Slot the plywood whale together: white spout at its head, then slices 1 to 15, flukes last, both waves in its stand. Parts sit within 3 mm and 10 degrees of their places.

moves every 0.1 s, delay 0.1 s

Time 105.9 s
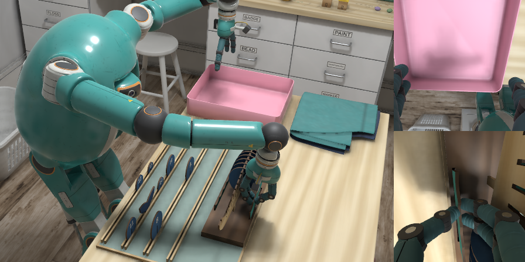C535 R546754535493599514406489532000t500492645i512507646m488508646e476697535 L526723682500600501467501405126t500575645i512426647m488426647e508691749

R500504498497500502500
R500504499495500502500
R500504500494500502500
R500505500494500502500
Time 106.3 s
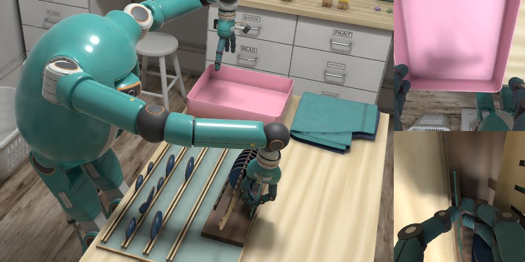C535 R546755534491599509406488532000t500493645i512508646m488508646e477697536 L526723682500600501467501405126t500575645i512426647m488426647e508691749

R500505500495500502500
R500505500496500502500
R500506500497500501500
R500506500498500501500
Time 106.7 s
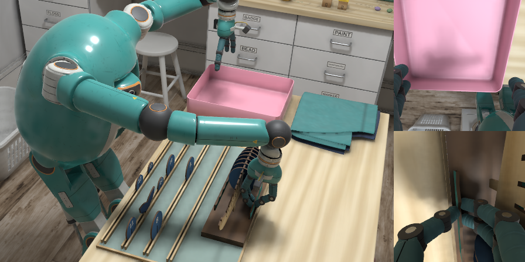C535 R546757535488599503406488533000t500493645i512508646m488508646e478698539 L526723682500600501467501405126t500575645i512426647m488426647e508691749

R499506499
R499506499499500500500
R500506499
hold
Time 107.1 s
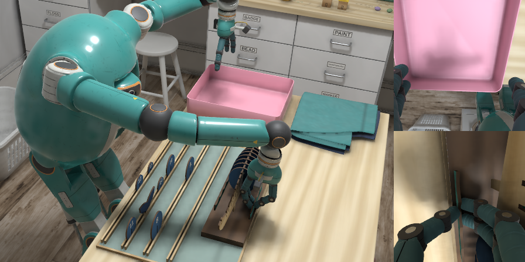C535 R546758535488599501406489533000t500493645i512508646m488508646e479698539 L526723682500600501467501405126t500575645i512426647m488426647e508691749

hold
R499505499
hold
hold
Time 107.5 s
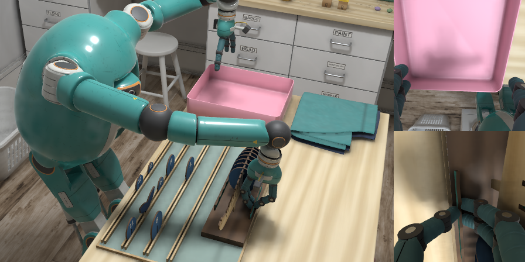C535 R546758535488599501406489533000t500493645i512508646m488508646e479698539 L526723682500600501467501405126t500575645i512426647m488426647e508691749

Rt500515493i500486494m500486494
R500504499t500505498i500495498m500495498
Rt500499500i500501500m500501500
R500502499t500498500i500502500m500502500
R500497499t500497500i500503500m500503500
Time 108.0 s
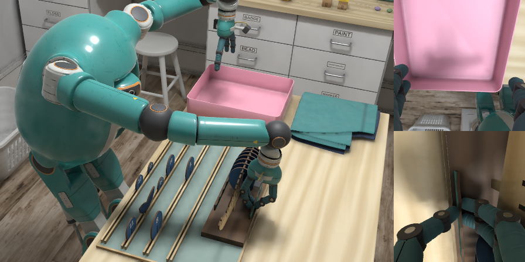C535 R546758535488599501406488533001t500492645i512509647m488509647e479698539 L526723682500600501467501405126t500575645i512426647m488426647e508691749

R501490499t500496500i500504500m500504500
R502485500t500495500i500504500m500504500
R501486500
R500492500
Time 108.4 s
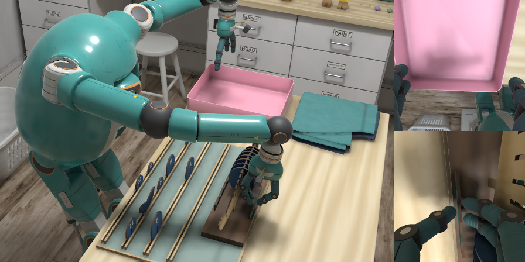C535 R546753535488599501406488533010t500487645i512513647m488513646e479696540 L526723682500600501467501405126t500575645i512426647m488426647e508691749

hold
hold
R501488500
R500474500500501500500
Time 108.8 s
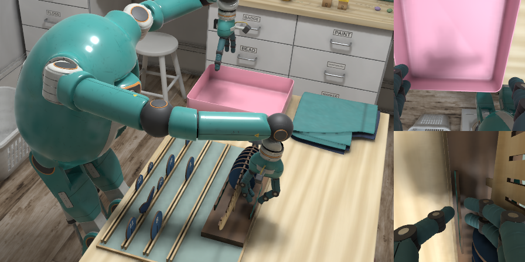C535 R546752535488599501407488533012t500485645i512514647m488514646e479695540 L526723682500600501467501405126t500575645i512426647m488426647e508691749

R498460499500505500500
R496452498500510500500e498473502
R493452497499519500500e494472498
R490458496499527499500
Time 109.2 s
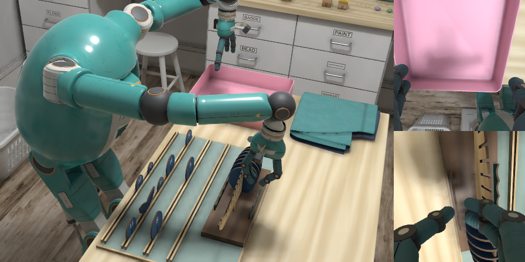C535 R546736534488599502409488541012t500485645i512514647m488514646e479687541 L526723682500600501467501405126t500575645i512426647m488426647e508691749

R487468494499532499500
R486473493499536499500
R485479494499537499500
R485482494499538500500
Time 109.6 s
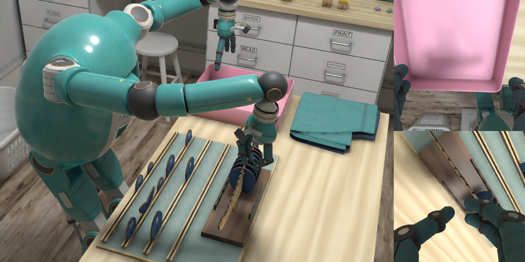C535 R540719532493600506443491582012t500485645i512514647m488514646e473679534 L526723682500600501467501405126t500575645i512426647m488426647e508691749

R484485494499539500500e480490482
R483487494499539500500
R483489493498539499500
R483492493498539500500
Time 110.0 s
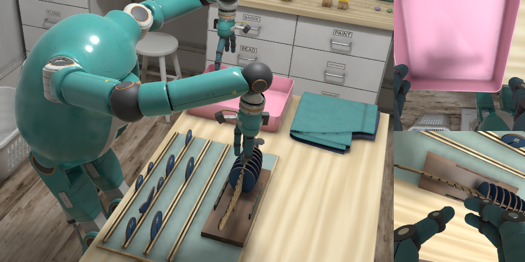C535 R533713529498600508491492599012t500485645i512514647m488514646e463675525 L526723682500600501467501405126t500575645i512426647m488426647e508691749

R482493493499539500500
R482494493499539500500e477493486
R481496493498539501500
R480497493498539501500
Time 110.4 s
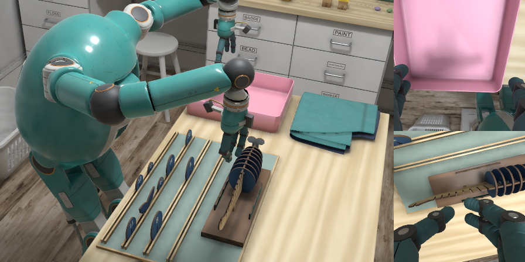C535 R525710526503600505554494584012t500485645i512514647m488514646e453673518 L526723682500600501467501405126t500575645i512426647m488426647e508691749

R480498492498539501500
R479500491499539501500
R478502491499538501500e478497490
R477503491499538501500e477496492
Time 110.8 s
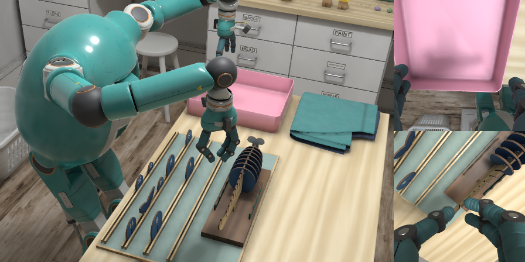C535 R515709522504600502592496539012t500485645i512514647m488514646e443672513 L526723682500600501467501405126t500575645i512426647m488426647e509691749

R475505490499537502500e475497492
R472509489499535502500
R468513487499532501500
R463519485500526501500
